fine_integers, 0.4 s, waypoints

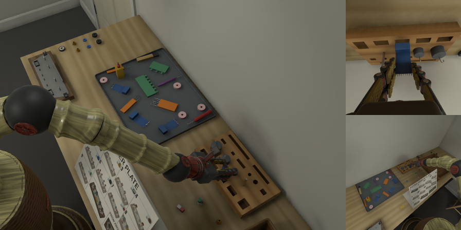R 854 -94 120, 68 22 -70, -29 96 1, 37. Base. Camera 566 -592 1196, 12 57 -81, 98 -22 -1
85409,-9351,12026,-3429,23314,1601,3691,0,0,0

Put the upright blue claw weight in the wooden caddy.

85446,-9155,11988,-3478,23309,1596,2630,0,0,1
